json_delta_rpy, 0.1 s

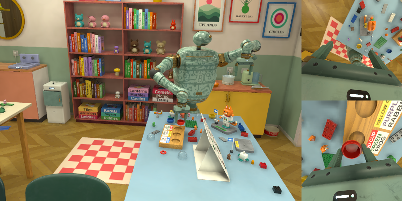R 510 -304 865, 0 0 -100, 0 -100 0, 59. L 482 184 1202, 0 0 -100, 0 -100 0, 110. Base. Camera 2045 -924 1590, -92 23 -33, 24 97 2

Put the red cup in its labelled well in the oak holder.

{"right": {"position": {"x": 1.6, "y": -6.2, "z": -2.8}, "grip": 0.50}}
